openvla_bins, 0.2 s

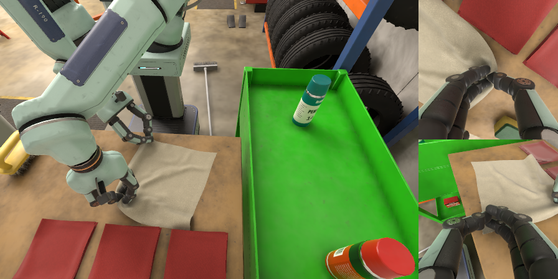R -202 -7 657, 63 70 34, -49 70 -52, 0, tips 0 -4 173, 15 4 176, -15 3 175. L -234 148 533, 2 60 80, -83 45 -32, 0, tips 0 9 176, 15 -4 178, -15 -5 179. Camera 1345, -2 -60 -80

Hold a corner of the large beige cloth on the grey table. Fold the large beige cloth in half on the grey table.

128 128 128 128 128 128 0 128 128 128 128 128 128 128 128 128 128 128 128 128 128 128 0 128 128 128 128 128 128 128 128 128
